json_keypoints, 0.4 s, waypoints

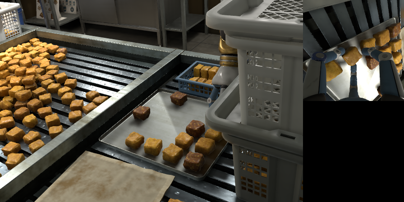R 624 100 36, 45 10 -89, 58 -79 21, 49, tips 0 -33 146, 27 16 146, -28 17 146. Base. Camera 1372 419 590, -68 -52 -51, -56 82 -10
{"arm": {"points": [569.4, 87.6, 141.9, 603.9, 126.6, 28.4, 643.9, 72.6, 42.8], "thumb": [0.0, -32.8, 146.3], "index": [27.0, 15.8, 146.3], "middle": [-28.3, 16.9, 146.4]}, "base": [0.0, 0.0, 0.000]}

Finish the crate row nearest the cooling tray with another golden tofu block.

{"arm": {"points": [576.5, 43.7, 170.2, 596.7, 114.3, 69.7, 644.4, 68.9, 69.0], "thumb": [0.0, -31.2, 145.7], "index": [26.6, 15.3, 145.7], "middle": [-26.6, 15.1, 145.9]}, "base": [-0.1, 0.0, 0.000]}
